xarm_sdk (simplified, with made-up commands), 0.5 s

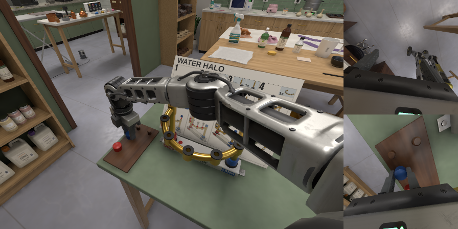R 566 -42 875, 0 0 -100, -91 -42 0, 30. L 342 455 1150, 0 0 -100, 0 -100 0, 110. Base. Head -23 41. Camera 118 -33 1344, 69 -29 -66, -39 -92 0
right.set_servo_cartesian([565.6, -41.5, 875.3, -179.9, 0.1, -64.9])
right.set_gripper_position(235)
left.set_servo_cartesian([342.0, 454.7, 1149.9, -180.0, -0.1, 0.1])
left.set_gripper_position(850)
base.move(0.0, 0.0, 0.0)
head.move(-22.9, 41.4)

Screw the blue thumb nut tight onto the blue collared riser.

right.set_servo_cartesian([560.4, -71.3, 938.3, -179.7, 0.0, -58.5])
right.set_gripper_position(0)
left.set_servo_cartesian([342.0, 454.7, 1150.0, -180.0, -0.1, 0.1])
head.move(-22.8, 41.3)
